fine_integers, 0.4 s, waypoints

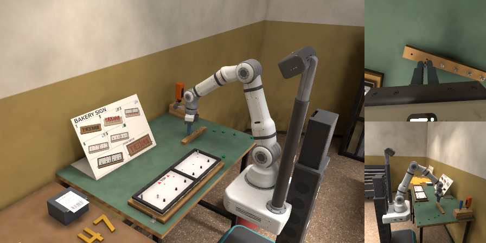R 523 -28 878, 0 0 -100, 43 -90 0, 8. Base. Camera -340 1349 1762, 49 -74 -45, -82 -58 6
52301,-2765,87796,-30631,-6875,-14,779,0,0,0

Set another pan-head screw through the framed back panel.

48958,6179,91125,-30389,-8138,6,0,78,4,0
